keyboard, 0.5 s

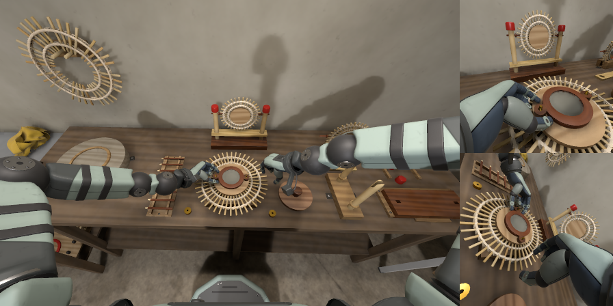R 133 521 328, 0 100 0, -64 0 77, 25, tips 13 13 104, 13 66 105, 5 36 63, -8 34 56. L -51 586 370, 76 65 -1, -1 -1 -100, 22, tips 13 -15 105, 13 -62 106, 6 -37 58, -9 -34 52. Base. Head 0 50. Camera 649, 0 77 64, 100 0 0

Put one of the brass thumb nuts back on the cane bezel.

R> d3 f4 s15 x1 L> a1 r17 s1 x1 thumb 1 -1 0 middle 0 0 1 ring 0 1 2
